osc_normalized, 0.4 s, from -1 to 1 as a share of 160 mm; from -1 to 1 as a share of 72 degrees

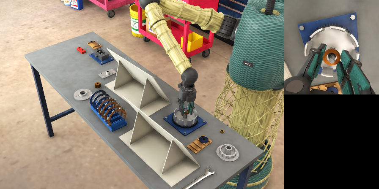R 584 -158 87, 1 0 -100, -75 66 0, 36. Camera 1828 531 1301, -61 -49 -62, -62 78 -1

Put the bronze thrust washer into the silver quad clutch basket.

[-0.005, -0.003, -0.063, -0.004, 0.005, 0.007, 0.44]
